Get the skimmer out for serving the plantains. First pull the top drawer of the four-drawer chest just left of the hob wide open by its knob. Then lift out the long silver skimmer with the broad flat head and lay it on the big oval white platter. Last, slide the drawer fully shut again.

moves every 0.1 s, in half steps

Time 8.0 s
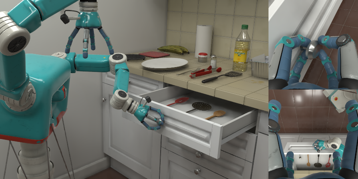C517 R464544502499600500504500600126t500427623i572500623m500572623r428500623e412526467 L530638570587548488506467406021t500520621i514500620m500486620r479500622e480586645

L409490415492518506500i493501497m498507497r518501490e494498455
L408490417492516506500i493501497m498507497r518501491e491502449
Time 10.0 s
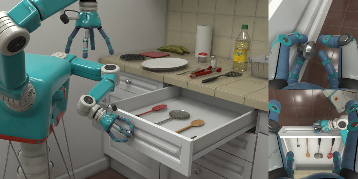C517 R464544502500600500504500600126t500427623i572500623m500572623r428500623e412526467 L496637539584550477497462408030t500522621i522500622m500478622r478500622e472595618

L477482500t500506502i509500500m500491501r494500501
L470466505500502503500t500508502i510500501m500489501r492500501
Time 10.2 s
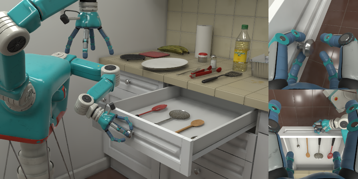C517 R464544502500600500504500600126t500427623i572500623m500572623r428500623e412526467 L494635539583550477497462408043t500526622i528500622m500469623r473500622e472595618

L470442508504502510500t500515501i514500501m500483500r486500501e504442501
L476422513509504517500t500514501i512500501m500483499r486500501e504406507
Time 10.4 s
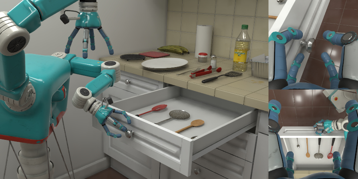C517 R464544502500600500504500600126t500427623i572500623m500572623r428500623e412526467 L491629539581554477498464407059t500535623i535500623m500462623r466500623e473590619

L488410516513506527500t500510500m500492500e505406518
L500410520515506534500m500499500e506432528
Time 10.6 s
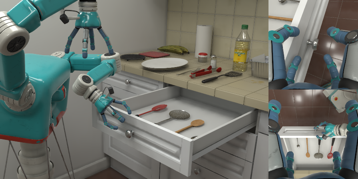C517 R464544502500600500504500600126t500427623i572500623m500572623r428500623e412526467 L490622541576561477499467406071t500540623i540500623m500455623r460500623e473579621

L516424527516506535500e509456537
L530442538516508535500m500502500e512470542
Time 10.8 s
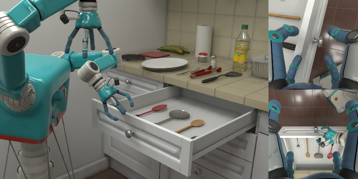C517 R464544502500600500504500600126t500427623i572500623m500572623r428500623e412526467 L492612545564574480501474403070t500541623i541500623m500457623r459500623e474574624

L545464552515508534500
L556478560515508534500
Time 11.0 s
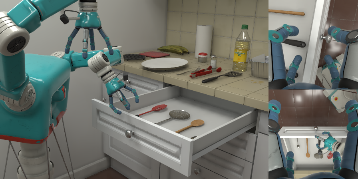C517 R464544502500600500504500600126t500427623i572500623m500572623r428500623e412526467 L497609551554583483501479402070t500541623i541500623m500458623r458500623e476572630

L562486563516508535500
L563490564516508535500
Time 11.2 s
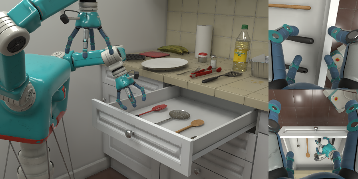C517 R464544502500600500504500600126t500427623i572500623m500572623r428500623e412526467 L504609558541590487500485401070t500541623i541500623m500458623r458500623e477572635

L563492564515508534500
L566494564515508534500
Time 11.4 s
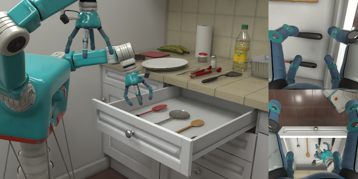C517 R464544502500600500504500600126t500427623i572500623m500572623r428500623e412526467 L510608565529595490499490400070t500541623i541500623m500458623r458500623e478572638

L565506563515508534500
L559524557515506531500
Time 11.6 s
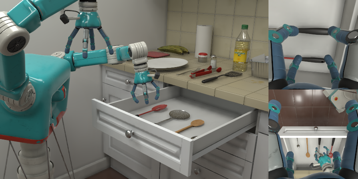C517 R464544502500600500504500600126t500427623i572500623m500572623r428500623e412526467 L516609570519598494498494400070t500541623i541500623m500458623r458500623e478573638

L542552543512504522500
L525566526507504513500
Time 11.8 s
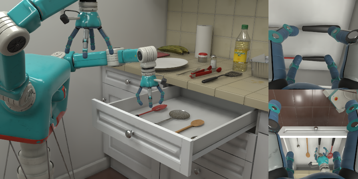C517 R464544502500600500504500600126t500427623i572500623m500572623r428500623e412526467 L521617576509600499496499400070t500541623i541500623m500458623r458500623e478575636

L512556511
L503534503
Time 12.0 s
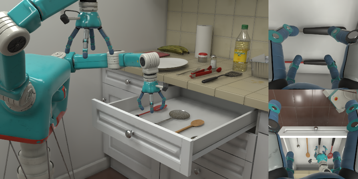C517 R464544502500600500504500600126t500427623i572500623m500572623r428500623e412526467 L522622577508600499495499400070t500541623i541500623m500458623r458500623e478579637

L497514500
L499502499500500500500
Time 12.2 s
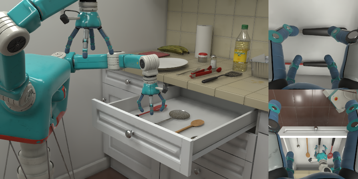C517 R464544502500600500504500600126t500427623i572500623m500572623r428500623e412526467 L522623577508600499495500400070t500541623i541500623m500458623r458500623e479580637

hold
hold
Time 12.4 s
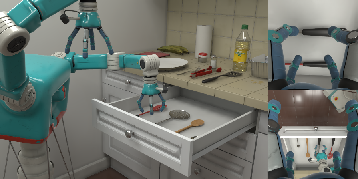C517 R464544502500600500504500600126t500427623i572500623m500572623r428500623e412526467 L522624576507600499495500400070t500541623i541500623m500458623r458500623e478580637

L499510501t500495500i495500500m500505500r505500500
L499524501500498500500
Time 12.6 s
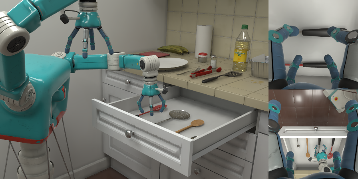C517 R464544502500600500504500600126t500427623i572500623m500572623r428500623e412526467 L522626577508600499495500400066t500539623i540500623m500460623r460500624e479581637

L499542501t500495500i495500500m500505500r505500500
L499554501t500499500i499500500m500502500r501500500
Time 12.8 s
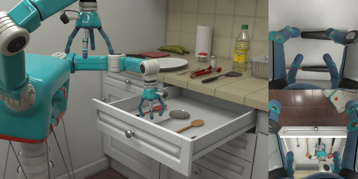C517 R464544502500600500504500600126t500427623i572500623m500572623r428500623e412526467 L522629577507600499496500400062t500537623i537500623m500462623r462500624e479583637

L499556501501498499500t500493498i489500497m500510498r511500497
L499550501t500497500i496500500m500503500r504500500
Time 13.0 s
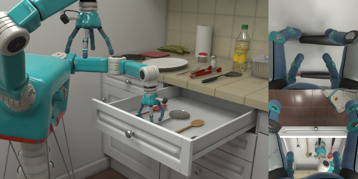C517 R464544502500600500504500600126t500427623i572500623m500572623r428500623e412526467 L522637577508600500497500400054t500534622i533500622m500466622r467500623e479587638

L499538499500500500500t500489500i489500500m500510500r511500500
L499526501t500490501i490500501m500510501r510500501
